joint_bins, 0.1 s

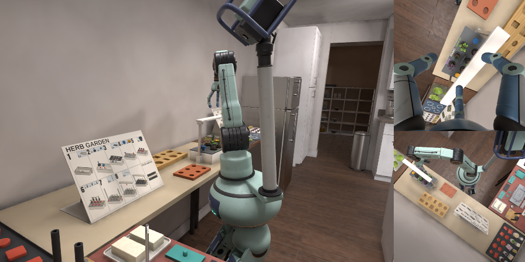R joints 105 21 76 6 87 -59, -113 -490 372, -1 3 -100, 68 -73 -3, 94, tips 0 -55 146, 48 28 147, -48 27 146. Torso joints 275. Base. Camera 411 1023 517, -25 -95 -19, -97 24 3

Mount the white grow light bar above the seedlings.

done
